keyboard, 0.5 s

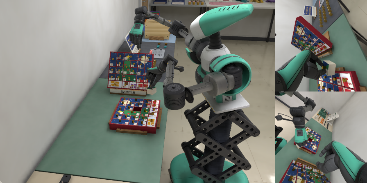R 9 508 1568, 1 100 0, -27 0 -96, 9, tips 15 30 124, 16 64 125, 7 43 74, -10 40 66, -21 39 59. L 81 704 1427, -39 91 -14, 31 -2 -95, 1, tips 15 -35 125, 16 -57 126, 6 -44 69, -10 -41 61, -22 -41 55. Base. Camera 826, 0 46 89, 100 0 0

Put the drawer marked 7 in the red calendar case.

L> a72 f6 s110 i1 q24 l3 x1
